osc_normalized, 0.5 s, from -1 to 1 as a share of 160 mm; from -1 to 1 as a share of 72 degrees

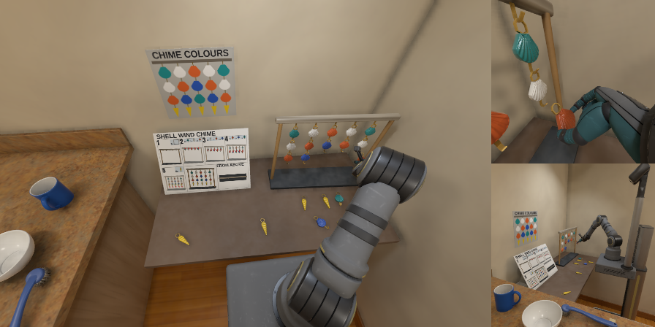R 514 -413 198, 74 -7 -67, -7 -100 1, 23, tips 12 15 104, 13 63 105, 6 37 58. Base. Head -7 49. Camera 17 148 820, 66 -8 -75, -12 -99 0

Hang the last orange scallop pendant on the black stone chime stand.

[0.047, -0.033, -0.014, 0.005, -0.006, -0.001, 0.80, 0.000, 0.000, 0.000, 0.000, 0.000, 0.000, 0.000, 0.000, 0.000, 0.000, 0.000, 0.000, 0.000, 0.000]
